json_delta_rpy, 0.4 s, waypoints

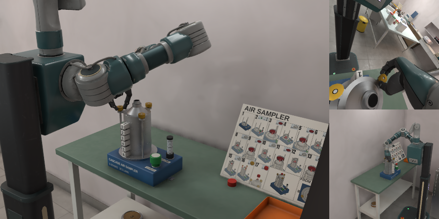R 389 23 259, 0 0 -100, -68 74 0, 19, tips 15 31 123, 24 63 124, 7 66 125, -10 43 56, -22 42 51. Base. Camera -692 -896 772, 78 51 -35, 55 -84 -1

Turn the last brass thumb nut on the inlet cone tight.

{"arm": {"position": {"x": -0.2, "y": 1.0, "z": -0.2}, "rotation": {"roll": 0.1, "pitch": -0.2, "yaw": -37.6}, "grip": 0.05, "thumb": {"thumb_x": 0.4, "thumb_y": 7.0, "thumb_z": -2.0}, "index": {"index_x": -1.0, "index_y": -3.0, "index_z": -0.7}, "middle": {"middle_x": 0.0, "middle_y": -4.0, "middle_z": -1.0}, "ring": {"ring_x": -0.2, "ring_y": 0.3, "ring_z": -0.2}, "little": {"little_x": 0.4, "little_y": 0.0, "little_z": 0.0}}, "base": {"forward": 0.1, "left": 0.0, "turn_left": 0.0}}
